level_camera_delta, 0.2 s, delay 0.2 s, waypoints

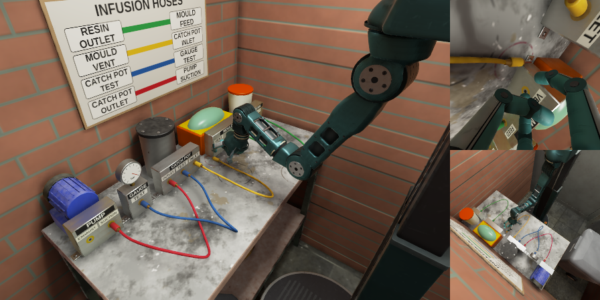R -18 640 913, -53 69 49, -52 -72 46, 37, tips 0 29 107, 22 12 152, -22 13 152. Base. Camera 705, 0 57 82, 100 0 0

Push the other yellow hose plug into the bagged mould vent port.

R494516500500500500501t500501499i500500500m500500500 B500500500
